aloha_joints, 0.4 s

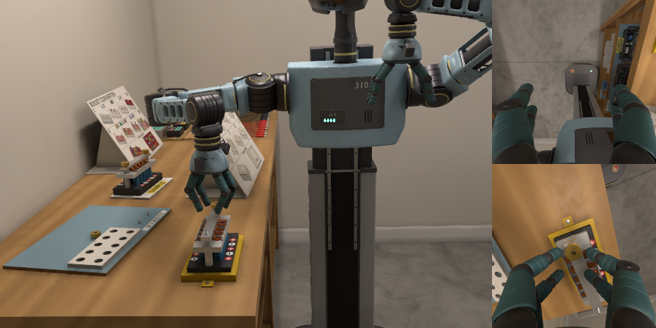R joints 71 76 -66 115 -91 97 147, 418 -336 974, 0 0 -100, 34 94 0, 32, tips 19 -24 131, 19 24 131, -19 23 131, -19 -24 131. L joints 136 40 -92 115 -45 99 -11, 308 101 1187, 0 0 -100, 0 -100 0, 112, tips 19 66 131, 19 -66 131, -19 -66 131, -19 66 131. Torso joints 687. Base. Camera 1532 -133 1390, -96 -10 -28, -9 99 -5
[2.380, 0.694, -1.601, 2.015, -0.794, 1.732, -0.193, 1.00, 0.019, 0.066, 0.131, 0.019, -0.066, 0.131, -0.019, -0.066, 0.131, -0.019, 0.066, 0.131, 1.248, 1.331, -1.148, 2.004, -1.595, 1.698, 2.568, 0.29, 0.019, -0.024, 0.131, 0.019, 0.024, 0.131, -0.019, 0.023, 0.131, -0.019, -0.024, 0.131, 0.687, 0.000, 0.000, 0.000]

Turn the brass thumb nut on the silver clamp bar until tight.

[2.380, 0.694, -1.601, 2.016, -0.794, 1.732, -0.193, 1.00, 0.019, 0.066, 0.131, 0.019, -0.066, 0.131, -0.019, -0.066, 0.131, -0.019, 0.066, 0.131, 1.239, 1.302, -1.136, 2.009, -1.599, 1.710, 2.056, 0.28, 0.019, -0.024, 0.131, 0.019, 0.024, 0.131, -0.019, 0.024, 0.131, -0.019, -0.023, 0.130, 0.687, 0.000, 0.000, 0.000]
